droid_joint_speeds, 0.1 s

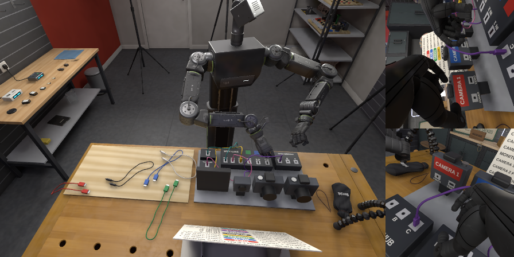R joints 66 24 -91 104 24 -57 104, 518 68 111, 5 47 -88, 100 1 6, 24, tips 14 14 91, 13 64 92, 6 36 62, -9 35 55, -18 34 49. L joints 51 66 -68 117 41 -23 -21, 545 190 165, 73 5 -68, -21 96 -16, 24, tips 13 -14 91, 13 -65 92, 5 -37 62, -8 -34 55, -18 -33 50. Torso joints 849. Base. Camera 1132 -398 925, -73 10 -68, 16 99 -4

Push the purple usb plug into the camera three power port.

[0.59, 0.39, -0.37, 0.10, 0.95, 0.70, -1.72, 0.70, 0.000, 0.000, 0.000, 0.000, 0.000, 0.000, 0.000, 0.000, 0.000, 0.000, 0.000, 0.000, 0.000, 0.000, 0.000, 0.06, -0.44, 0.20, -0.07, 0.16, -0.57, 0.65, 0.70, 0.000, 0.000, 0.000, 0.000, 0.000, 0.000, 0.000, 0.000, 0.000, 0.000, 0.000, 0.000, 0.000, 0.000, 0.000, 0.000, 0.000, 0.000, 0.00]
